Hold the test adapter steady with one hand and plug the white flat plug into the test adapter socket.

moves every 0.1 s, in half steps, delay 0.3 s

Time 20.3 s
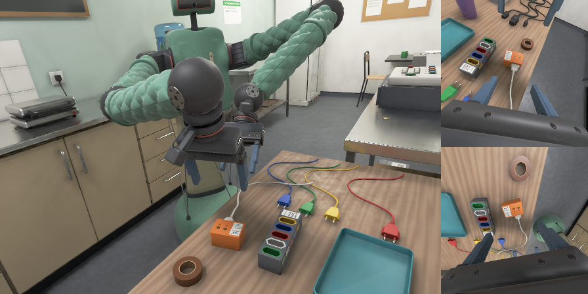C523 R492570367509597524407500536094e416540457 L502581401476571434406501535070e597488520

hold
hold
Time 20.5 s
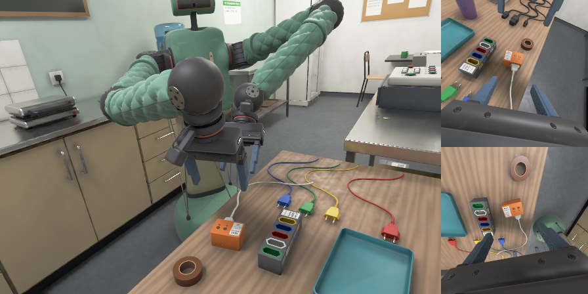C523 R492570367509597524407500536094e416540457 L502581401476571434406501535070e597488520

done
